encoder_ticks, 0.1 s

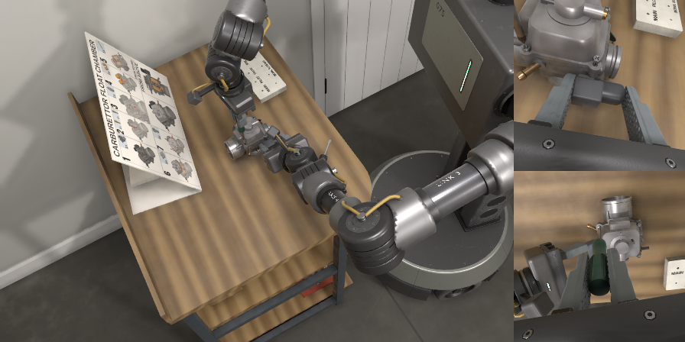R joints 114 4 -117 75 -72 30 -40, 594 -87 980, 0 0 -100, 34 -94 0, 18. L joints 85 17 -119 100 -6 -10 -94, 523 -86 834, 19 -79 -58, -97 -24 0, 50. Torso joints 673. Base. Camera 623 654 1989, -3 -50 -86, -96 26 -12
3350,2093,715,2898,1229,2387,1591,18,3019,2237,699,3181,1985,1937,975,50,673,0,0,2048

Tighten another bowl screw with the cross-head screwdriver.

3351,2092,715,2896,1228,2390,1589,1,3018,2237,699,3180,1986,1935,973,41,673,0,0,2048
